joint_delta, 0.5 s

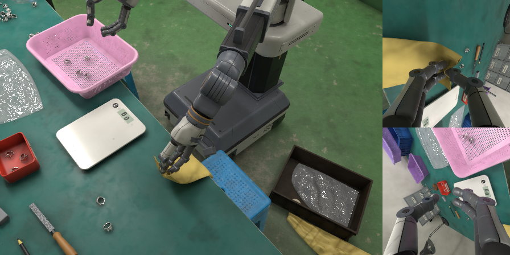R joints -34 112 121 -31 -78 -124, 639 75 1023, 71 -14 -69, -61 37 -70, 25, tips 0 -21 145, 12 20 146, -12 20 146. L joints 29 95 147 21 -60 146, 702 445 845, 64 0 -76, 76 1 64, 0, tips 0 5 146, 12 -5 147, -12 -6 147. Torso joints 477. Camera 907 789 1561, -37 -45 -81, -78 63 1

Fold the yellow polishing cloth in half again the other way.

R500500500500500500501t500500500i500501500m500500500 L491497516494508507500t500469479i500525486m500523487
